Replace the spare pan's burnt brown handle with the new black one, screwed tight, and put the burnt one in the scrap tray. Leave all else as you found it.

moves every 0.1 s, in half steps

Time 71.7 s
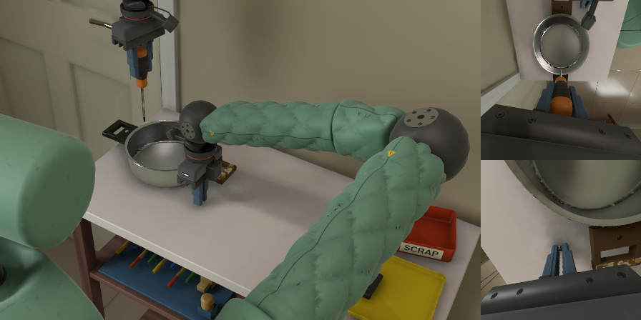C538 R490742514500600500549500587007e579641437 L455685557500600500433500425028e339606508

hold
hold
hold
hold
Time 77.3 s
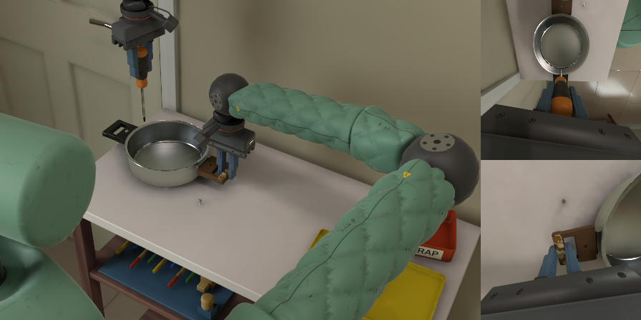C538 R505734528500600500413500549017e584650434 L454685557500600500433500425028e339606508

R515496488
R516496489
R516496489
R515496488
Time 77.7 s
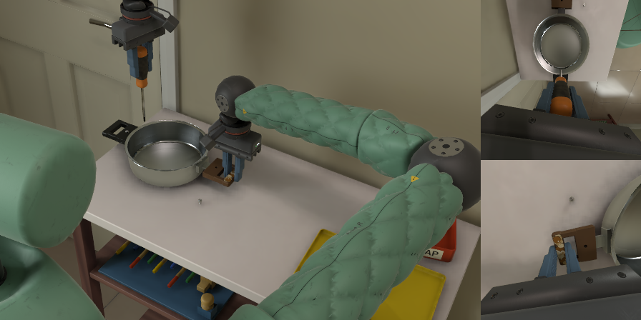C538 R508734526500600500413500549017e587650431 L455685557500600500433500425028e339606508

R515496488
R514496490
R516496490
R513496492
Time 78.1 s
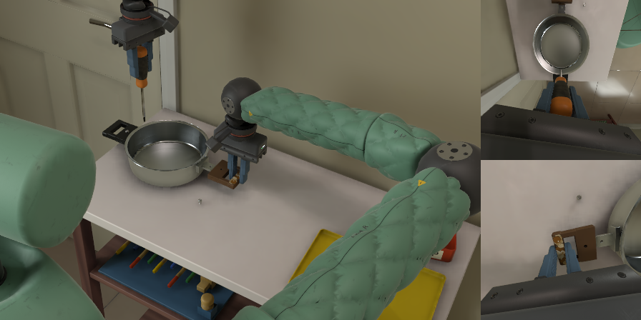C538 R511734525500600500413500549017e589650429 L454685557500600500433500425028e339606508

R509496492
hold
hold
hold
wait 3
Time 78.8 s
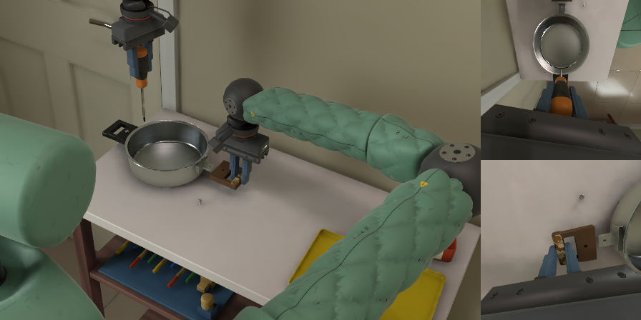C538 R512734524500600500413500549017e590650428 L455685557500600500433500425028e339606508

R515492494
R533488488e513500485
R560480478e528496467
R583472471e539496452
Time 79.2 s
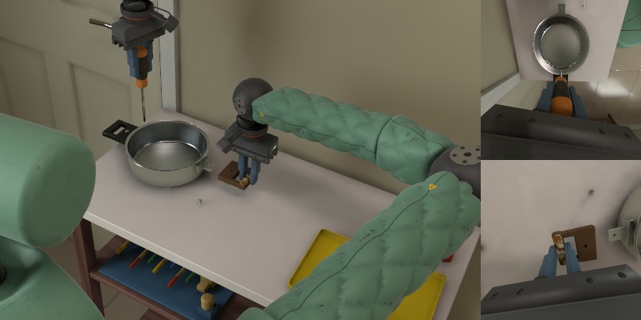C538 R519732522500600500413500549017e594648423 L455685557500600500433500425028e339606508

R597470467e547502442
R599472468e545504441
R604480467500498500500e540502444
R604488467500496500500
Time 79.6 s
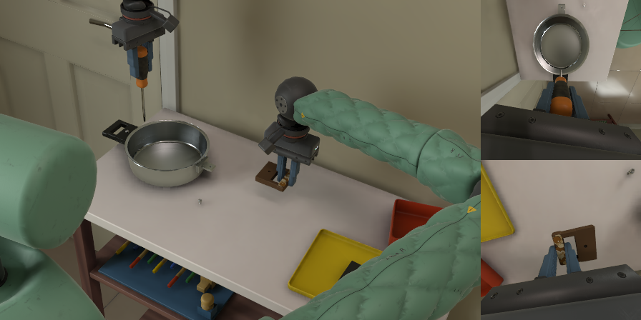C538 R540727516499600500413499549017e605647408 L455685557499600500433500425028e339606508

R604494467500494500500
R606496466500494500500
R604498465500494500500e531514445
R606498466501494498500e525508449
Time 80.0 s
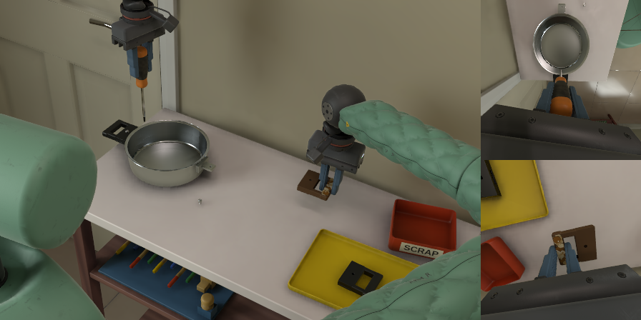C538 R563727509499600500411499545017e613649393 L455685557500600500433500425028e339606508

R604498467501494498500
R604498465500494500500
R602496466500494500500
R606498466500494500500e517510455
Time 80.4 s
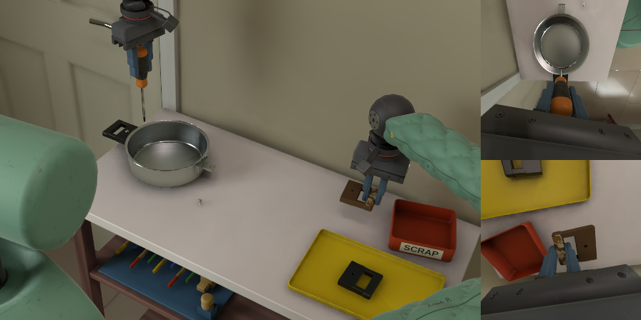C538 R586727502499600500409499540017e619651380 L455685557500600500433500425028e339607508

R604498467500494500500
R602496466501494498500
R592498469501494498500
R578498475500494500500 L499496497
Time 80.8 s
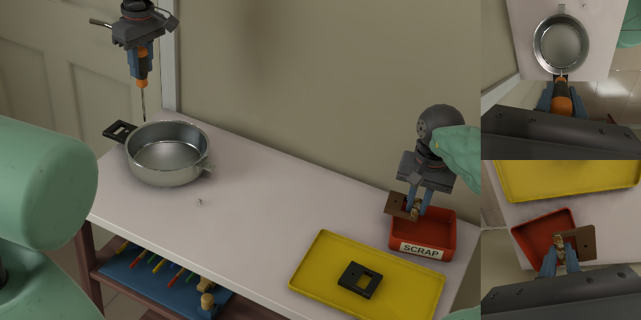C538 R607727495499600500407499536017e622652369 L455685556499600500433500425028e339607508

R554498482
R531496489
R515496494
hold
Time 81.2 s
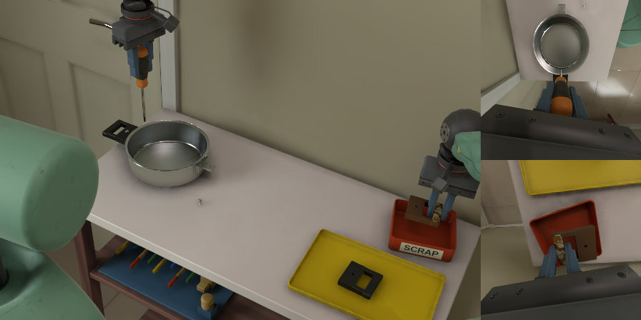C538 R616727492499600500406499535017e623654366 L455685556499600500433500425028e339607508

hold
hold
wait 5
R496496499
hold
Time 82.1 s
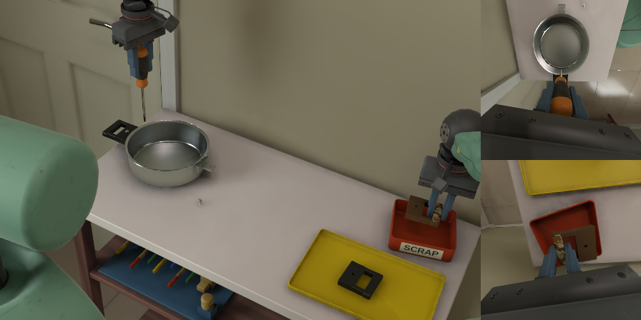C538 R615727492499600500406499535017e623654366 L455685556499600500433500425028e339607508

hold
hold
R495506496501498498500e496500518
R493520496
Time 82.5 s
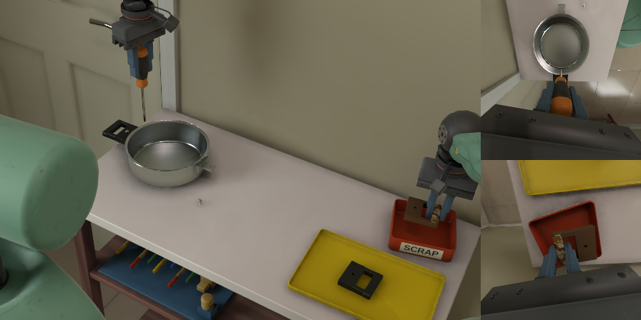C538 R615728492500600500406500534017e623653366 L455685556499600500433500425028e339607508

R492536497
R495552496
R499550497
R501542498
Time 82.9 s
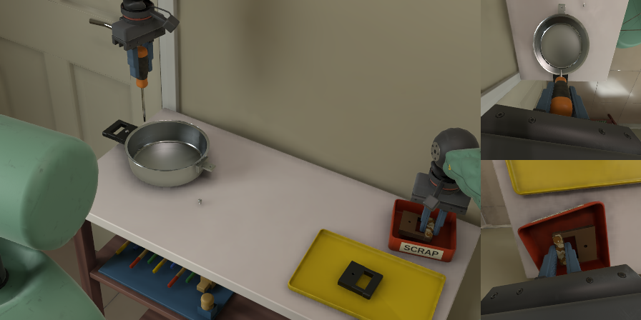C538 R614739492500600500406500534017e623657367 L455685557499600500433500425028e339607508

R498526499
R497514497
R499504497
hold
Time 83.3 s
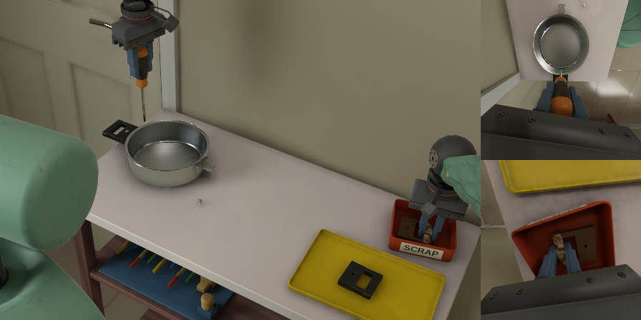C538 R614742492500600500406500534017e623659368 L455685556499600500433500425028e339607508

hold
hold
R501498498500500500510
hold
hold
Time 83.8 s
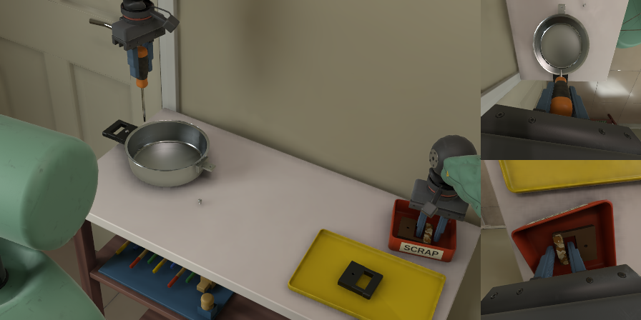C538 R614742492500600500406500534027e623659368 L455685557499600500433500425028e339607508

hold
R498486499
R498470499
R494448494e496478505
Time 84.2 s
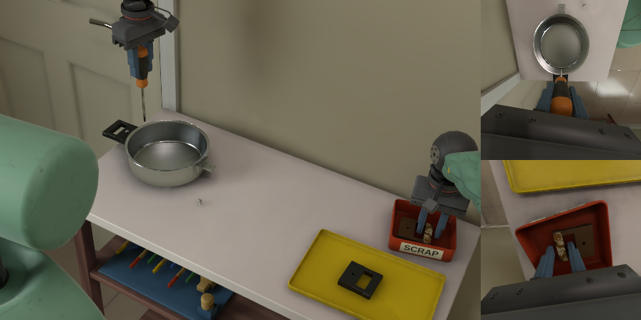C538 R614739492500600500406500534027e623658368 L455685556499600500433500425028e339607508

R486426485500502500500
R467430466501506498500
R442464441500510500500
R425494422500512500500
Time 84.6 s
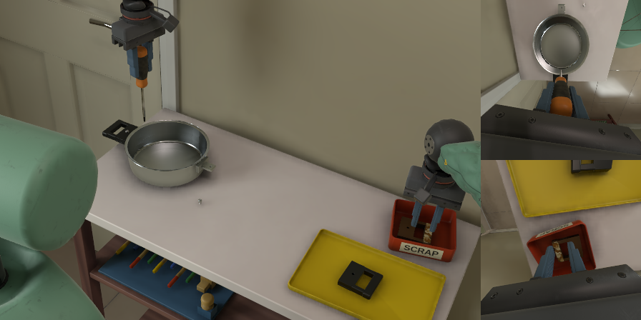C538 R605728483500600501408500539027e624653360 L455685556500600500433500425028e339607508

R422506417500514500500e507502452
R424508418499514502500e506500458
R420506417499514502500
R425506422499514502500
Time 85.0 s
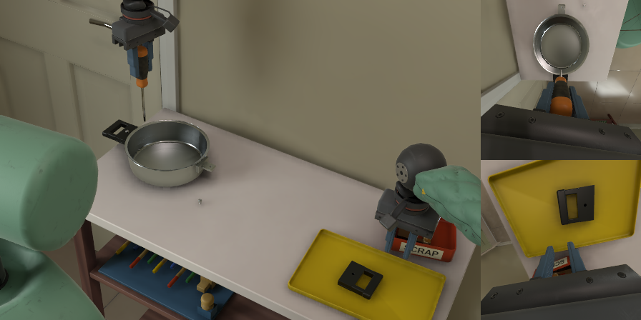C538 R588730466501600501412500548027e626653347 L455685556499600500433500425028e339607508

R432506431497512501500
R448504447497508501500
R463502465500506500500e500498494
R481500481e499496504
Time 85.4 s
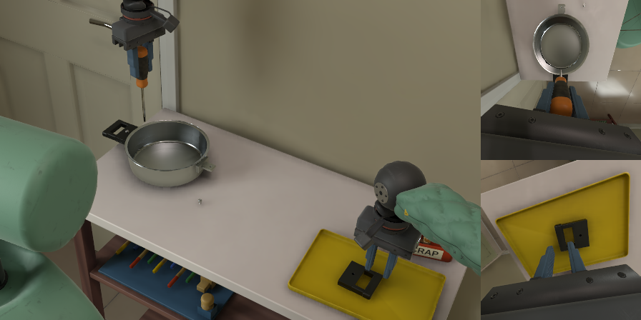C538 R579731456501600501416500554027e626654341 L455685556499600500433500425028e339607508

R492498491e499500508
Re501506511
hold
hold
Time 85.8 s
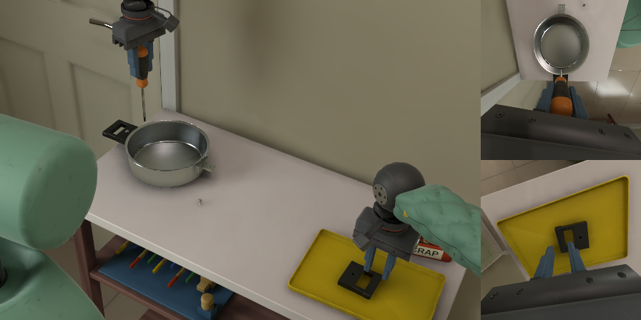C538 R578731455500600500416500554027e626654340 L455685556499600500433500425028e339606508

hold
hold
hold
R498508499
R498522499499502502500
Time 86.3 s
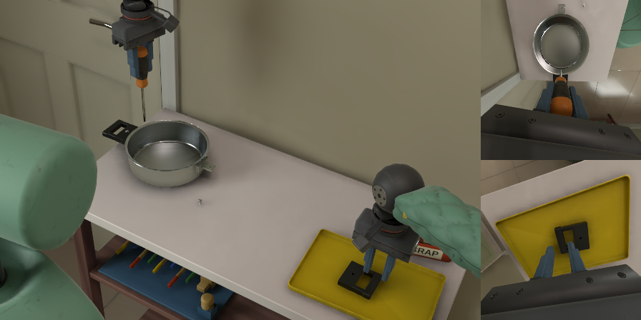C538 R578733455500600500416500554027e626654340 L455685556499600500433500425028e339606508

R498538499
R498546499
R500536500
R498522499
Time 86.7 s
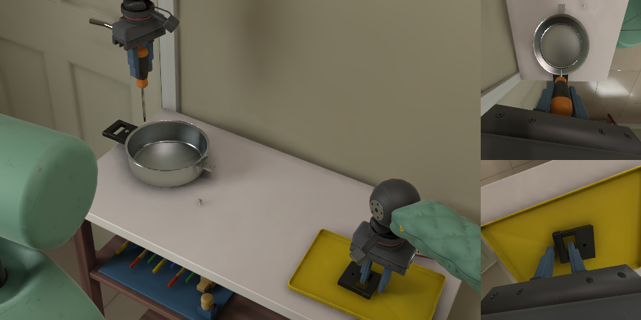C538 R578742456499600500416500554027e627658342 L455685557499600500433500425028e339606508

R498508499
hold
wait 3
R501498498500500500473
hold
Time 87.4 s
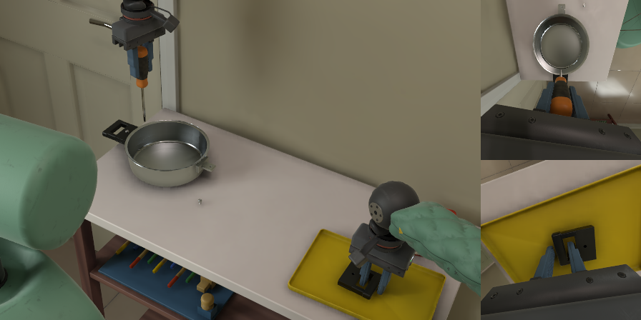C538 R578742456499600500416500554027e627659342 L455685556499600500433500425028e339606508

hold
hold
hold
hold
R498486499e498492512
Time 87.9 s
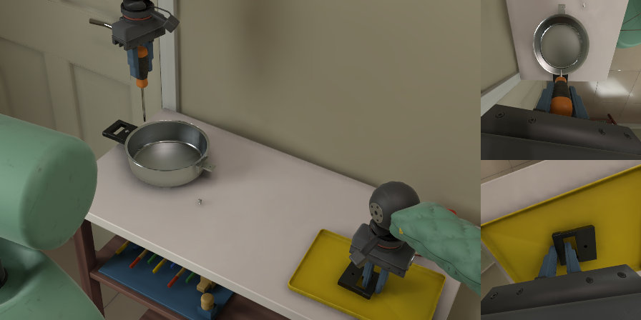C538 R578743456499600500416500554017e627659342 L455685556499600500433500425028e339606508

R498470499e497484509
R486454510
R467444531
R446454556498498499500
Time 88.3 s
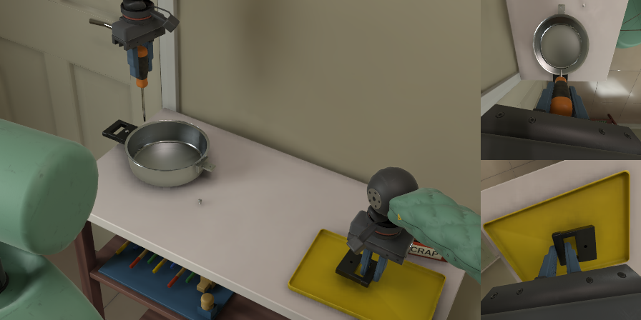C538 R575734459499600500416499554017e626654345 L455684556499600500433500425028e339607508

R429478574
R422496584500498500500e480490624
R419500585502498501500e474490624
R420498583503496499500e469492620
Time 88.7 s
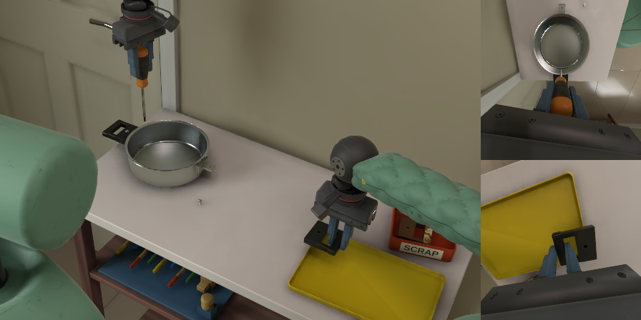C538 R560732476500600499415500553017e622651370 L455685557499600500433500425028e339606508

R423500580e464500616
R422498582502498501500e457502616
R422500584500498500500e450504618
R422502584500496500500e448510613
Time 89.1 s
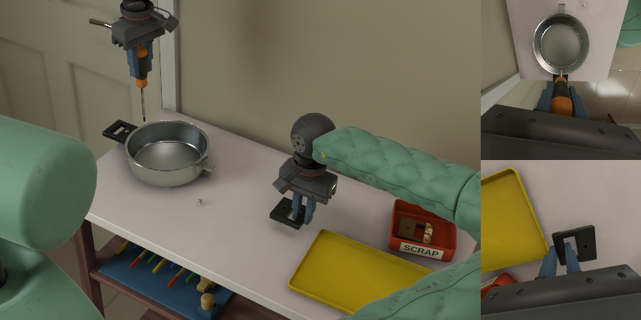C538 R543733494500600499414501551017e613649394 L454685557499600500433500425028e339607508

R422500582e443510608
R422498582502498501500e438510606
R425500580502498501500e435516601
R425500574502498501500e436518592
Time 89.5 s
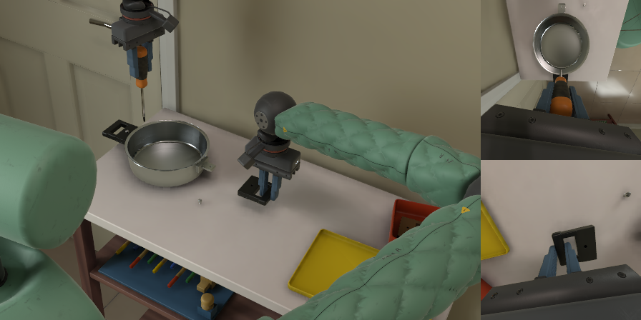C538 R526733513500600499413501550017e601650415 L454685557499600500433500425028e339607508

R431502563502498501500e440516579
R445502545
R462502525
R480500510
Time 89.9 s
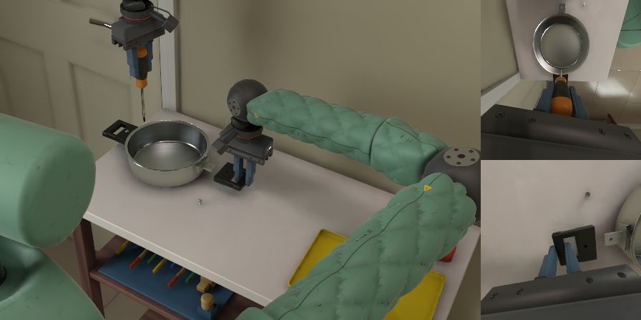C538 R514734524500600499413501549017e591651427 L454685557500600500433500425028e339606508

hold
hold
hold
hold
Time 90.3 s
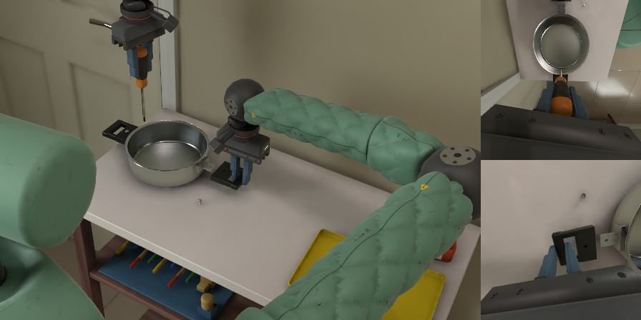C538 R513735525500600500413500549017e590652428 L454685557499600500433500425028e339606508

hold
hold
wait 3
R503496497
hold
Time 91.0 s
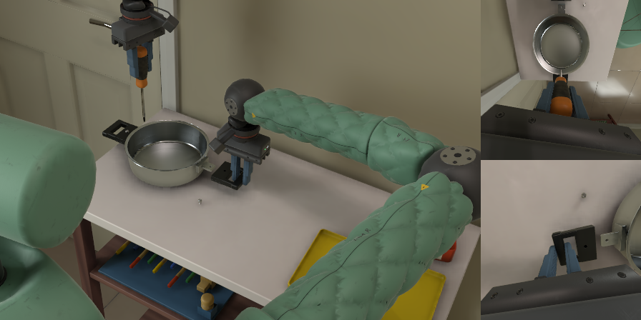C538 R513735524500600499413500549017e590652428 L454685557500600500433500425028e339606508

R501498496
hold
hold
R494494498
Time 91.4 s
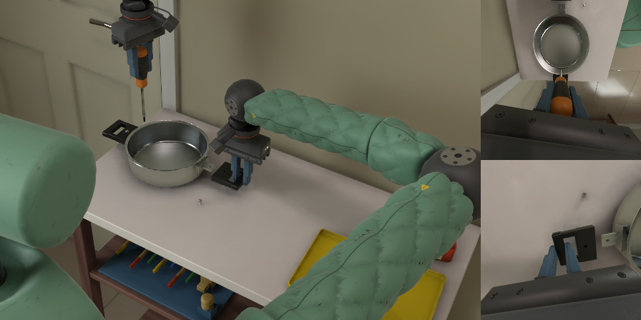C538 R513735524500600499413500549017e590652428 L454685557500600500433500425028e339606508

R489492501
R486492504502498501500
R486496504
R488498504
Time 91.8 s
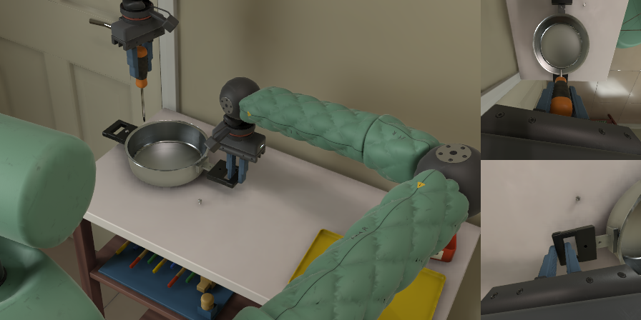C538 R510734525500600500412500548017e589652429 L454685557500600500433500425028e339606508

R491496503
R494496500
hold
hold
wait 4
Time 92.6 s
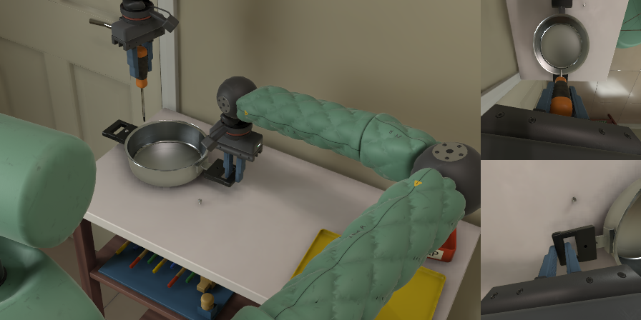C538 R509734526500600500412500548017e588652431 L454685557500600500433500425028e339606508

R496496501
R488496504
R483496507
R483496507
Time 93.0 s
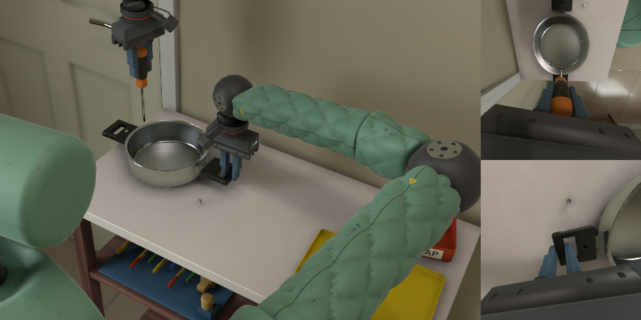C538 R506734528500600500412500548017e586652432 L454685557500600500433500425028e339606508

R485496506
R488496504
hold
hold
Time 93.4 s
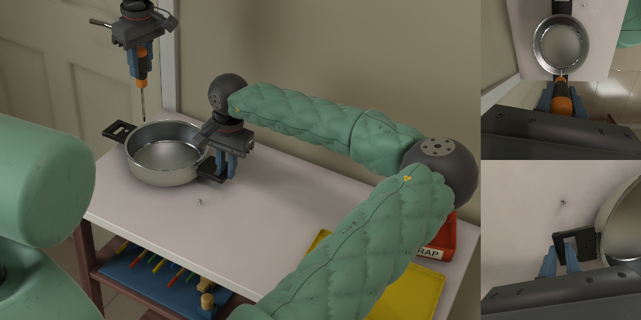C538 R504734529500600500412500548017e585652434 L455685557500600500433500425028e339606508

hold
R499496497
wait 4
R501496498500500500510
hold
hold
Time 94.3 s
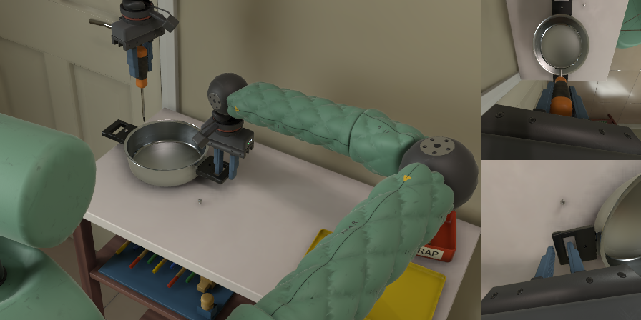C538 R504734529500600500412500548027e584652434 L454685557500600500433500425028e339606508

hold
R501496496
R501482496
R499466497500504500500
R494456492500520500500e490478505
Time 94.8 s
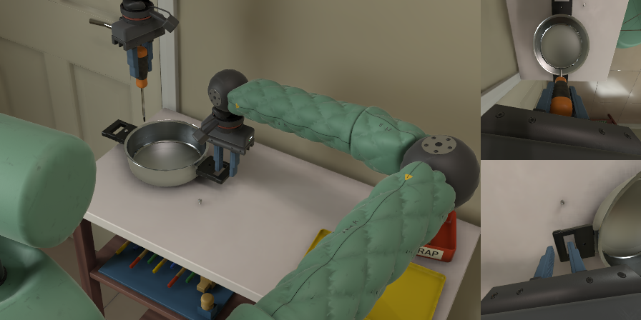C538 R504731529500600500413500549027e584650434 L455685557499600500433500425028e339606508

R489456484500540500500
R484468480500554500500
R480488477500562500500
R482498477500564500500
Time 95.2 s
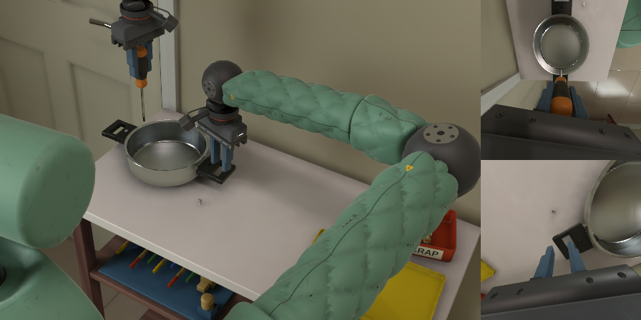C538 R500725525500600500437500577027e584645433 L454685556500600500433500425028e339606508

R480498477500566500500
R480498477500566500500e486490510
R480496477500564500500
R478496476500564500500
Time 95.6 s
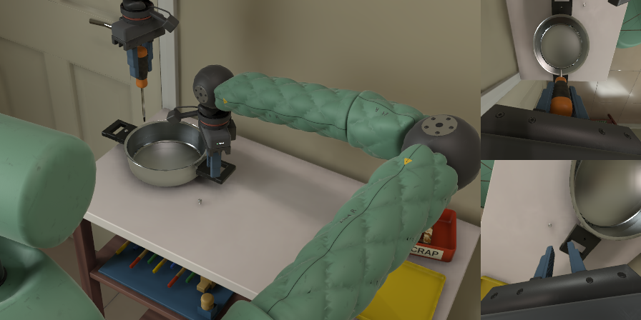C538 R496725521500600500480500598027e583641433 L454685557500600500433500425028e339606508

R478496476500566500500
R480498477500566500500
R480500477500566500500e487490508
R484514480500556500500
